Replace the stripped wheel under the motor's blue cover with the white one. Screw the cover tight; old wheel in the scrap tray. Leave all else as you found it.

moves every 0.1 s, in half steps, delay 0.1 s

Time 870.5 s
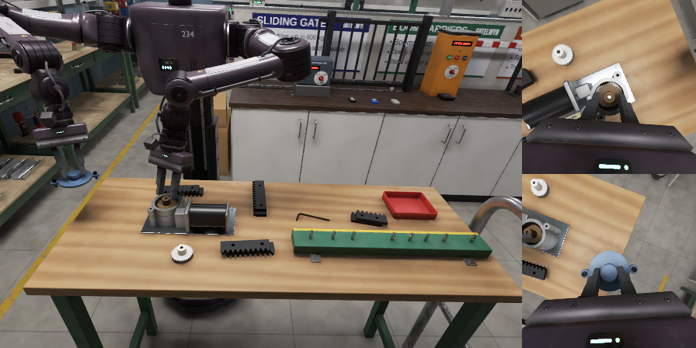C533 R384615418514595472410501456031e319530483 L442630417484594470412500547035e523544449

L501514501
L501506501
hold
hold
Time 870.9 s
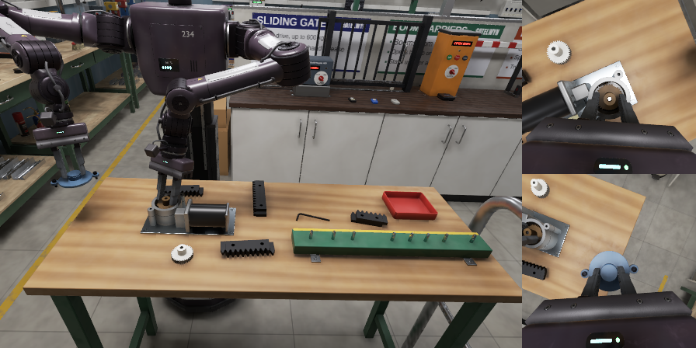C533 R384615418514595472410501456031e319530483 L442634417484594470412500547035e523545449

L503498503500500500465
hold
hold
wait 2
L501498501
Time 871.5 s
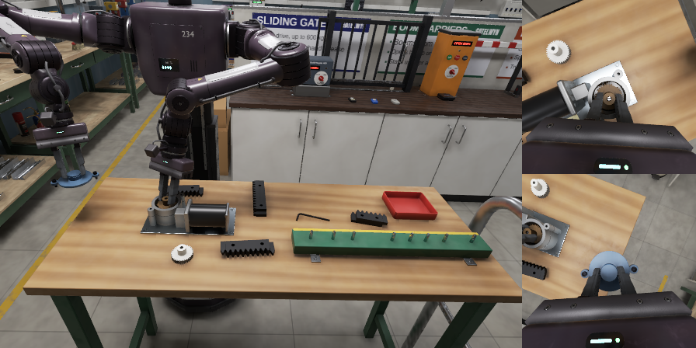C533 R384615418514595472410501456031e319530483 L442633417484594470412500547021e523545449

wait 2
L503494503
L503486503
L501476501
L503468503
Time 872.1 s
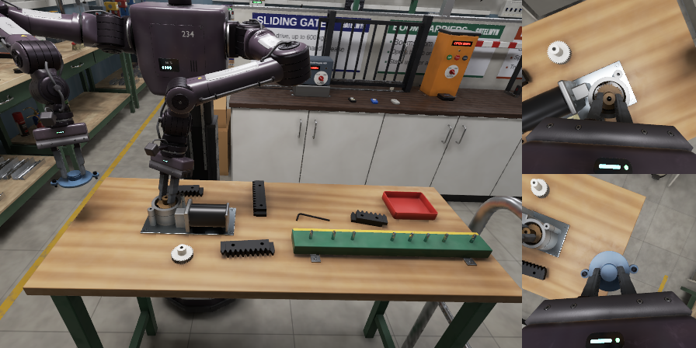C533 R384615418514595472410501456031e319530483 L442632417484594470412500547021e523544449

L507460504500498500500
L514454502500496500500
L536458506501492499500
L555466508503488500500
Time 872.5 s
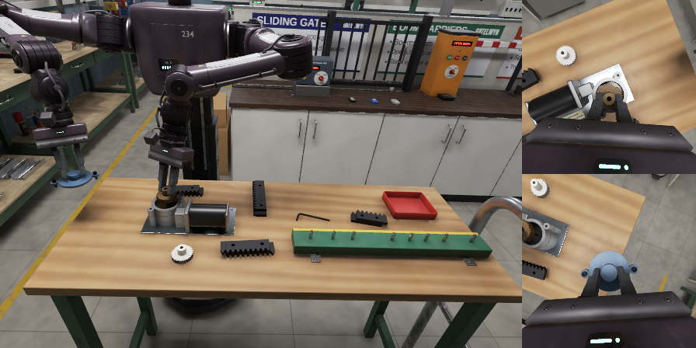C533 R384615418514595472410501456031e319530483 L444623417485594469411500545021e527539451

L581482510503482500500
L601492512503478500500
L611496513503474500500
L615498514503474500500
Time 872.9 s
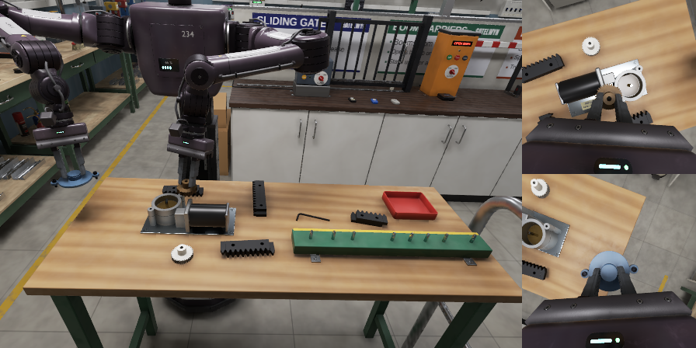C533 R384615418515595472410501456031e319530483 L460620418488595470406500534021e538538457

L615500514503474500500
L612500514503474500500e562500566
L612500514503474497500e555498567
L615500514503472497500e551504572
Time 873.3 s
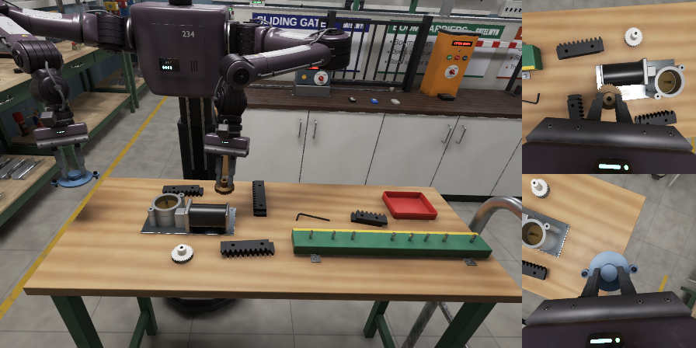C533 R384615418514595472410501456031e319530483 L488619421495595470401499512021e558539476

L615498514503472500500e545506575
L612498514503474500500
L612500514503474500500
L612500514503474500500
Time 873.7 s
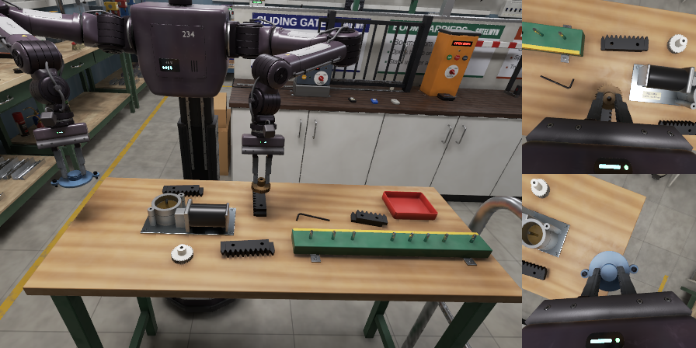C533 R384615418514595472410501456031e319530483 L513619424502596472400499491021e567541494

L612500514503474497500
L612498514503474497500
L612498514501474499500
L612498514499474499500
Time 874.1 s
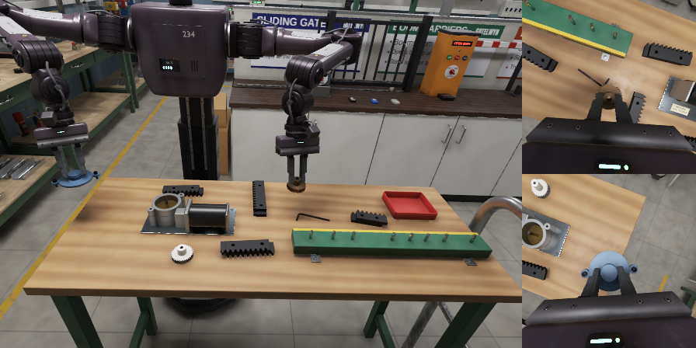C533 R384615418514595472410500456031e319530483 L538620427508596475404500472021e571543508

L612498514499474499500
L611500513500472497500
L611504513498472496500
L610508514497474497500
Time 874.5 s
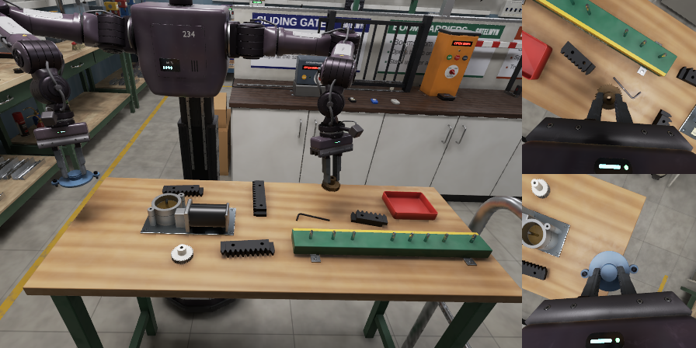C533 R385615418514595472410500456031e319530483 L564620429514596477412501452021e572544517

L610510514497474497500
L610514514496474496500
L610518514496474496500
L608518513496474496500
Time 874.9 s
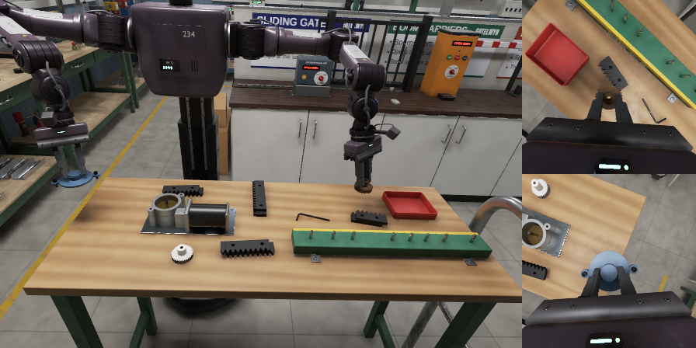C533 R385615418514595472410500456031e319530483 L588623432520595478423501436021e572544520

L608518513496474496500
L605518513497474497500
L595516512497476497500
L578512510496480496500
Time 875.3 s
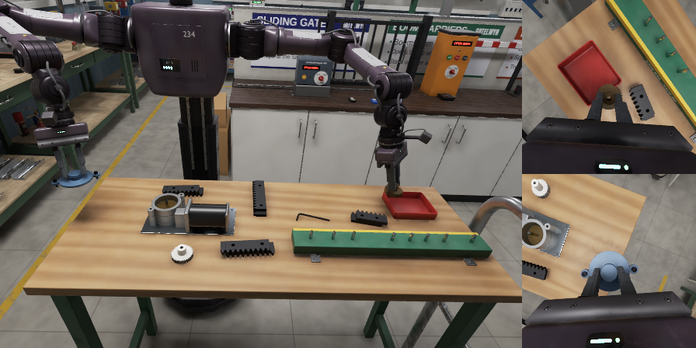C533 R385615418514595472410500456031e319530483 L613628434525595480438501422021e572544516

L555508508497486497500
L534504504499492499500
L516500504
hold
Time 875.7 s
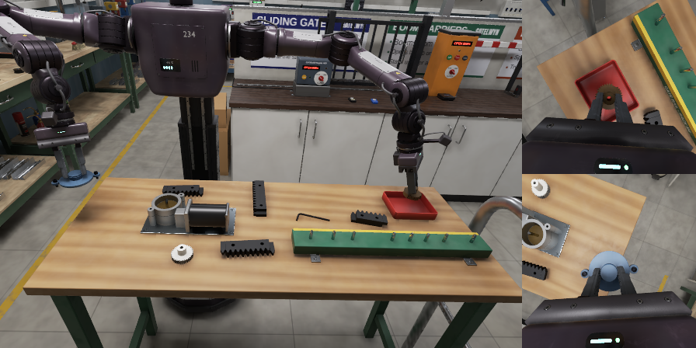C533 R385615418514595472410500456031e319530483 L624630435529594481445500416021e571545512

hold
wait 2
L496496502
L494496503
hold
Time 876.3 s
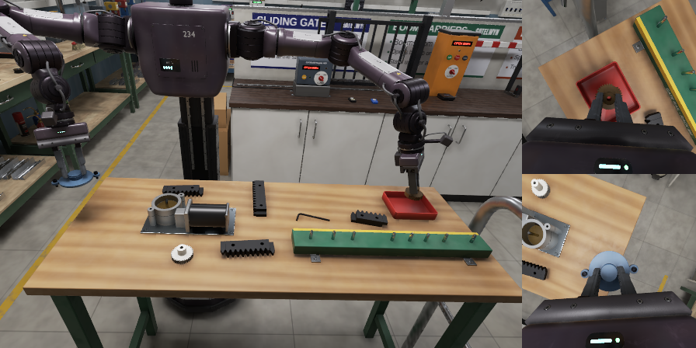C533 R385615418514595472410500456031e319530483 L624630435529594481445500416021e571545513

R497498503
hold
hold
L496504502
L496514502
